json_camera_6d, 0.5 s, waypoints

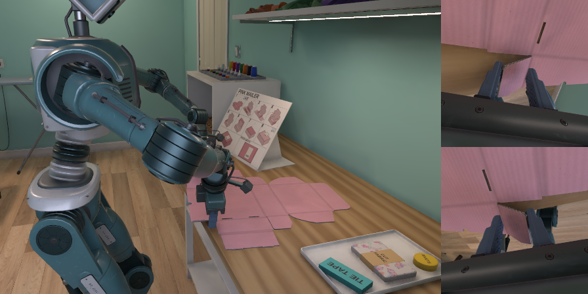R -26 195 994, -8 79 61, 14 62 -78, 37. L -74 99 1287, 4 100 -3, 14 -4 -99, 37. Base. Camera 530, 1 -95 -31
{"right": {"position": [-0.026, 0.195, 0.994], "rotation": [0.987, -0.026, 0.156, 0.139, 0.616, -0.775], "gripper": 0.037}, "left": {"position": [-0.074, 0.099, 1.287], "rotation": [0.989, -0.038, 0.142, 0.140, -0.040, -0.989], "gripper": 0.037}, "base": [0.000, 0.000, 0.000]}

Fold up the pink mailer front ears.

{"right": {"position": [-0.033, 0.155, 1.029], "rotation": [0.987, -0.032, 0.154, 0.139, 0.635, -0.760], "gripper": 0.035}, "left": {"position": [-0.066, 0.088, 1.236], "rotation": [0.989, -0.042, 0.140, 0.137, -0.059, -0.989], "gripper": 0.035}, "base": [0.000, 0.000, 0.000]}
